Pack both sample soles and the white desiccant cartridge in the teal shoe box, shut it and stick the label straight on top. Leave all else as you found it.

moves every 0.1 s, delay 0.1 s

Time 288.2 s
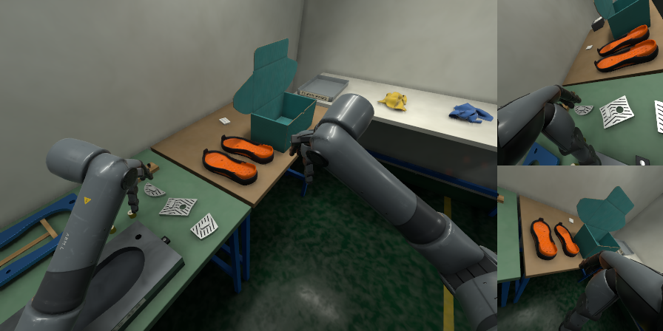C540 R537595363500600500489500599096t517487622i529606624m506607625r482607621e597595287 L425609351500600500511500401096t517513622i529394623m506393625r482393621e413616257 E493541

hold
E509500
E533501
E567502
E599503
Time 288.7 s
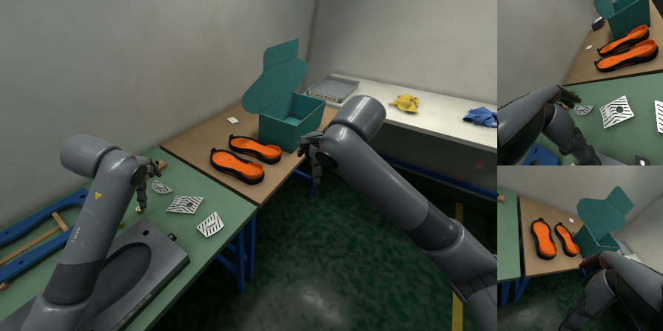C541 R552595358500600500500500600096t517487622i529606624m506607625r482607621e603595275 L439609359500600500500500400096t517513622i529394623m506393625r482393621e416616267 E500541

E622504
E629504
E621504
E596503
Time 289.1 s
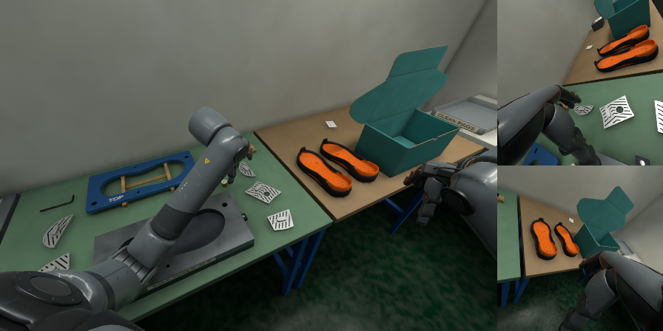C542 R609595315500600500550500586096t517487622i529606624m506607625r482607621e612594218 L512609372500600500450500414096t517513622i529394623m506393625r482393621e446615303 E530542

E561502
hold
hold
hold
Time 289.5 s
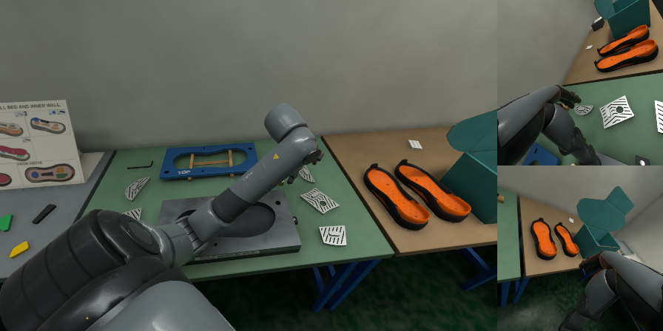C542 R624595290500600500567500574096t517487622i529606624m506607625r482607621e607594195 L541609366500600500433500426096t517513622i529394623m506393625r482393621e463615313 E542542

hold
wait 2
L488499503500501500500t500498501i500502501m500502500r500502500
L474499507500502500500t500493502i499507501m500508500r501508500
L460498511500504500500t500489501i499511501m500512500r501512500
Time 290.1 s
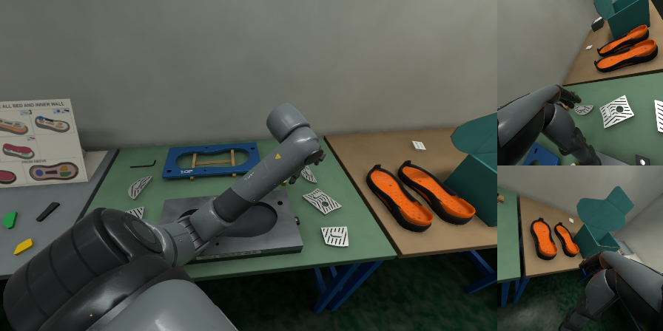C542 R624595290500600500567500574096t517487622i529606624m506607625r482607621e606594194 L538609367500600500432500427096t517512622i529395624m506394625r482394621e459616313 E542542

L451497513500505500500t500489501i499512500m500512500r501512500
L447497514500504500500t500491500i499507500m500506500r501506500
L448497514500504500500t500492501i500504501r501506500
L447498514500505501500t500499500i500502500m500502500r500502500
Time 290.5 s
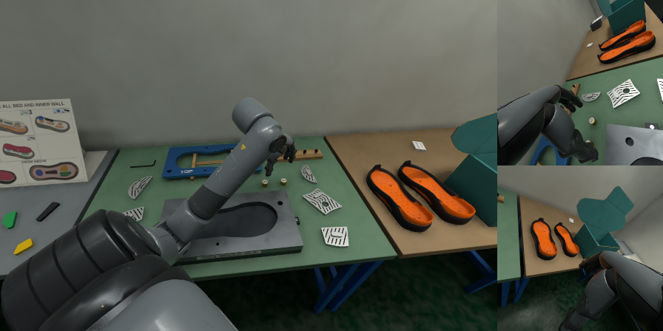C542 R624595290500600500567500574096t517487622i529606624m506607625r482607621e607594194 L517608373501600500427501431075t517499624i528408625m506406625r483407621e447616309 E542542

L447498514499505501500t500496500i500502500m500501500r500504500
L447499514499504500500t500487500i499508500m500504500r500502500
L447500514500504500500t500500499i500501500m500502500
L447500514500505501500t500497500i500503500m500503500
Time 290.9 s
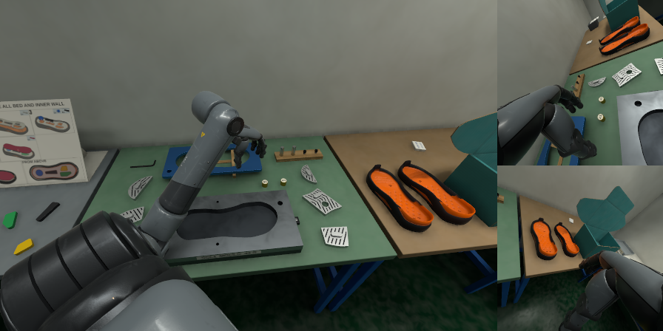C542 R624595290500600500567500574096t517487622i529606624m506607625r482607621e607594194 L495607379501600500423501437063t517490624i527413625m506409625r484411621e437615306 E542542

L447501515500505501500t500506500i500497500
L447502515500504500500t500503500e487494499
L447503514500504500500e488494500
L447504514500505501500e478488500
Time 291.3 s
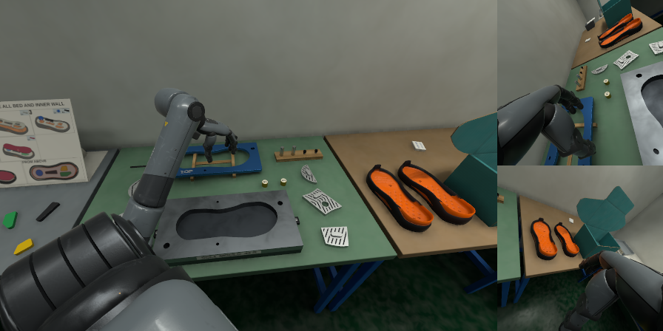C542 R624595290500600500567500574096t517487622i529606624m506607625r482607621e607594194 L472608385501600500418501442067t517495624i527411625m506411625r484411621e431612305 E542542

L447505514500505501500e471482500
L447505514500504500500e477483501
L448506514500504500500
L448506514500505501500
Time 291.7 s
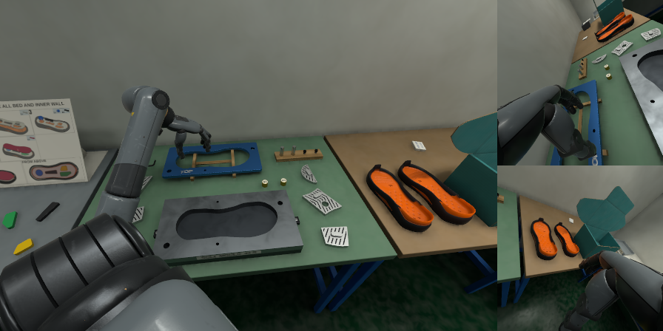C542 R624595290500600500567500574096t517487622i529606624m506607625r482607621e607594195 L449610391501600500414501448068t517495624i527411625m506411625r484411621e421605306 E542542

L448507514500505501500
L450506513500504500500
L453506512500504500500
L464504510500503501500
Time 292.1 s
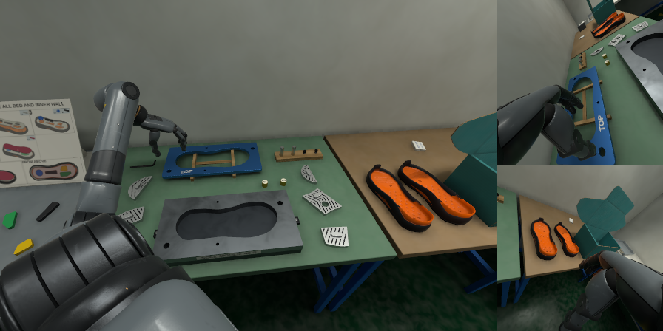C542 R624595290500600500567500574096t517487622i529606624m506607625r482607621e607594194 L425613398501600500410501455068t517495624i527411625m506411625r484411621e417597310 E542542

L475503507500502501500
L488501503
hold
hold
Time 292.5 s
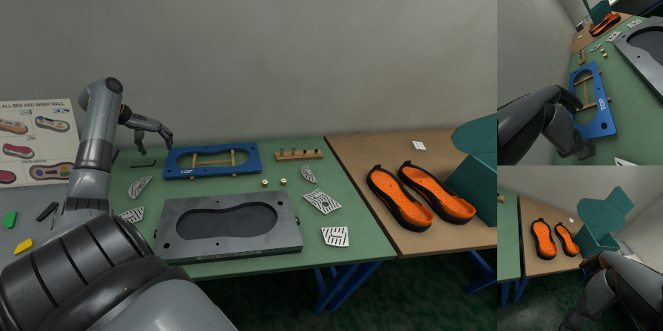C542 R624595290500600500567500574096t517487622i529606624m506607625r482607621e607594194 L418614400501600500410501457068t517495624i527411625m506411625r484411621e415594312 E542542

hold
L500500500
Le488491494
Le475480488
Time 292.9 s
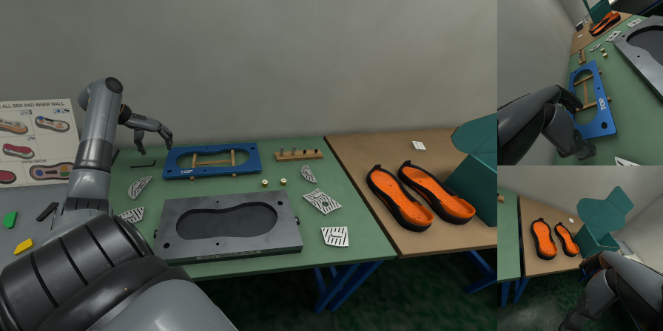C542 R624595290500600500567500574096t517487622i529606624m506607625r482607621e607594194 L418614400500600500410500457068t517495624i527411625m506411625r484411621e413593311 E542542

Le471473486
Le474470487
Le477467489
Le481465493
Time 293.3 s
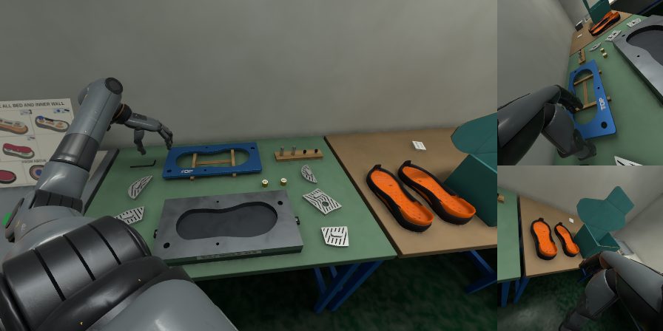C542 R624595290500600500567500574096t517487622i529606624m506607625r482607621e607594195 L418614400500600500410500457068t517495624i527411625m506411625r484411621e402580306 E542542

Le484462493
Le488462497
Le492462499
Le496463502
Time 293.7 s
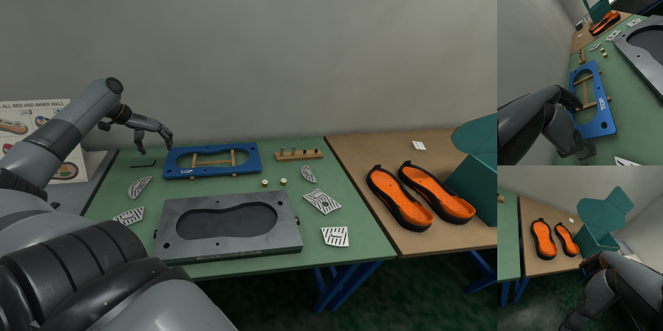C542 R624595290500600500567500574096t517487622i529606624m506607625r482607621e607594194 L418614400500600500410500457068t517495624i527411625m506411625r484411621e397564304 E542542

Re500499499 Le499463503
Le502468503
L500500500
hold
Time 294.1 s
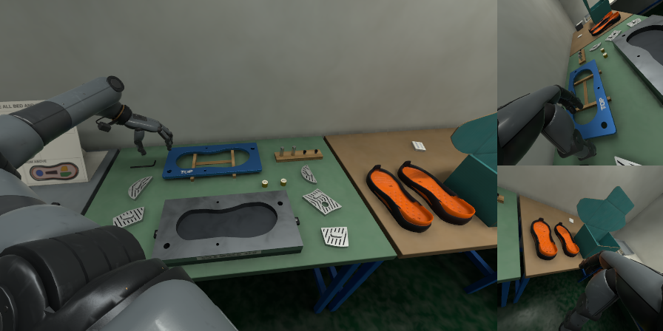C542 R624595290500600500567500574096t517487622i529606624m506607625r482607621e607594194 L418614400500600500410500457068t517495624i527411625m506411625r484411621e397551306 E542542

hold
hold
B501500498
B503500490
B506500478
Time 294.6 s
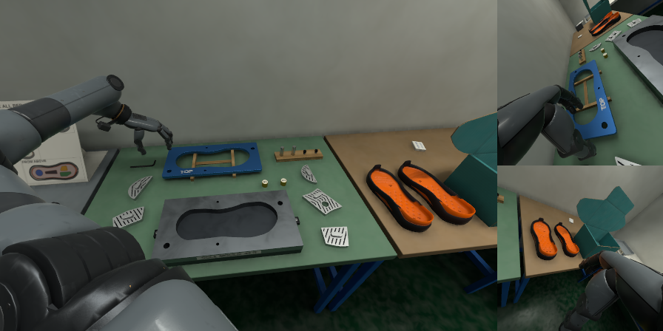C542 R624595290500600500567500574096t517487622i529606624m506607625r482607621e607594194 L418614400501600500410500457068t517495624i527411625m506411625r484411621e398552306 E542542

L502500501 B509500466
R502501499 L503499501 B511499455
L503499501 B514499446
B517499439
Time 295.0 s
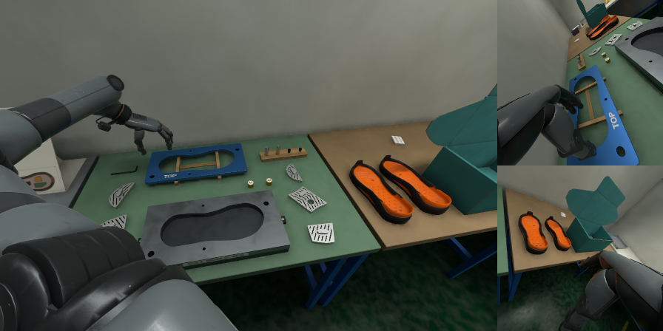C542 R625595289500600500567500574096t517487622i529606623m506607625r482607621e607594192 L419614400501600500410501457068t517495624i527411625m506411625r484411621e400552308 E542542

R501500499 B519499433
L501500501 B520499427
B521498423
R501500499 B522498420
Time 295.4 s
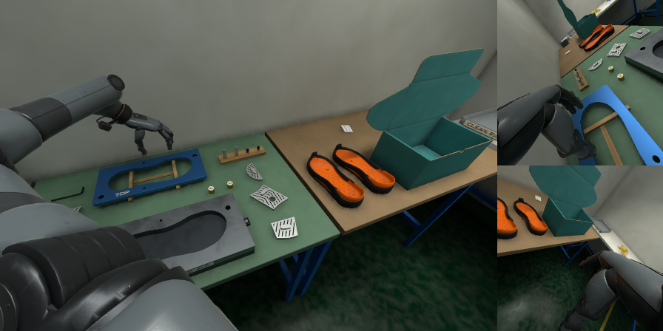C542 R625595289500600500567500574096t517487622i529606623m506607625r482607621e607594191 L419614400501600500410500457068t517495624i527411625m506411625r484411621e401552309 E542542

L502499499 B522498420
B521498422
B521498424
B520498428
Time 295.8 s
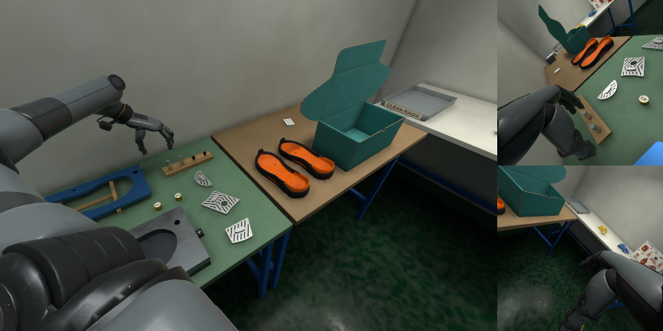C542 R625595289500600500567500574096t517487622i529606623m506607625r482607621e607594191 L419614400500600500410500457068t517495624i527411625m506411625r484411621e401551309 E542542

L499500499 B518499435
B516499442
B514499449
R499499500 B512499457
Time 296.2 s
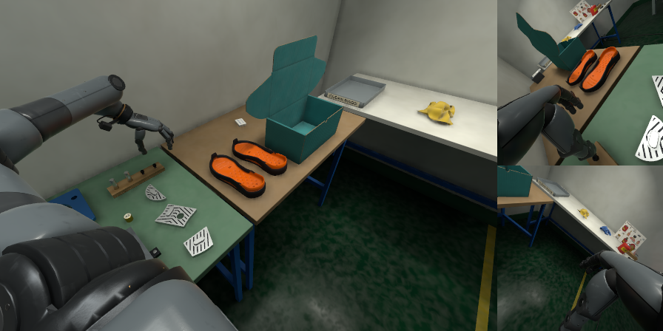C542 R625595289500600500567500574096t517487622i529606623m506607625r482607621e607594192 L419614400500600500410500457068t517495624i527411625m506411625r484411621e399551308 E542542

L499499499 B509499468
R499500501 L498499499 B506499480
L497500499 B503499491
R498499500 B504499499
